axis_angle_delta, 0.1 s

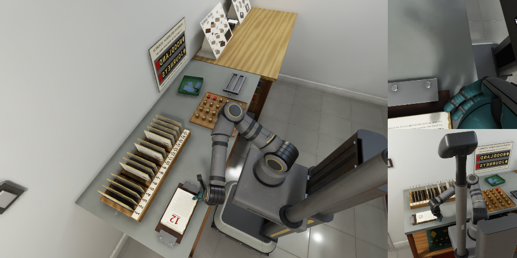R 320 246 35, 65 32 -69, -46 -56 -69, 24, tips 13 22 104, 18 59 106, 3 58 105. Base. Camera 204 453 887, 28 -52 -81, -90 -43 -4

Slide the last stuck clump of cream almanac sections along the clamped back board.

position: 0.2 0.7 -0.1; rotation: -0.75 -0.67 0.00 12.1; gripper: 2.1; thumb: 0.0 0.0 0.0; index: -0.1 -0.4 -0.1; middle: 0.0 -0.3 0.1
base: 0.0 0.0 0.0
